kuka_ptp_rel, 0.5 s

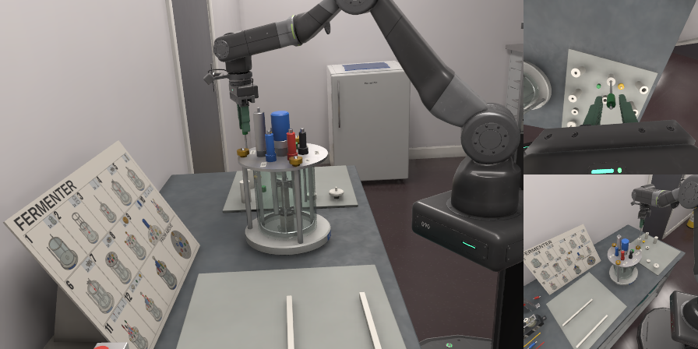R joints 49 48 52 0 80 -37, 429 -520 197, 0 0 -100, -20 -98 0, 30. Torso joints 447. Base. Camera 985 719 512, -41 -85 -32, -89 46 -8

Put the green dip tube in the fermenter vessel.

PTP_REL {A1 -0.01, A2 -0.76, A3 -1.57, A4 0.00, A5 2.32, A6 0.01}
GRIP(0.1)
